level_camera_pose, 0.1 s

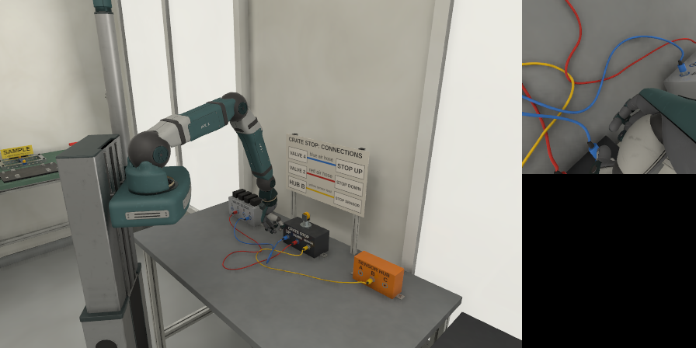R 68 738 1375, 60 77 -22, -54 60 59, 14, tips 17 27 106, 17 68 107, 6 43 74. Base. Camera 1625, 0 33 94, 100 1 0
R517684594560577478446560559014t500500500i500500500m500500500 B500500500

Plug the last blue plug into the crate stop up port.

R515680596561576478445560558014t500499500i500499500
